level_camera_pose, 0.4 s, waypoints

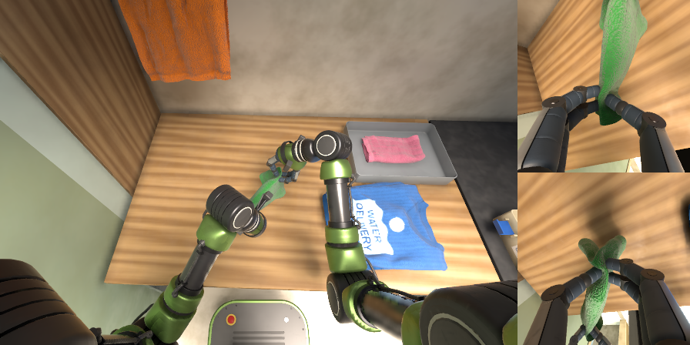R 67 680 425, -23 97 7, 90 24 -37, 4, tips 0 -11 143, 12 11 145, -12 11 145. L -40 680 299, -15 82 56, 71 48 -52, 4, tips 0 10 142, 12 -12 145, -12 -9 144. Base. Head 0 57. Camera 860, 0 84 54, 100 0 0
R517670356477597507590524463004t500500500i500500500m500500500 L490670325485582556571548448004t500500500i500500500m500500500 B500500500 E500500

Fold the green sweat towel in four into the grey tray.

R521668356471594516581533452000t500517492i500488495m500488495 L488668331493569572556562446000t500484492i500513495m500511495
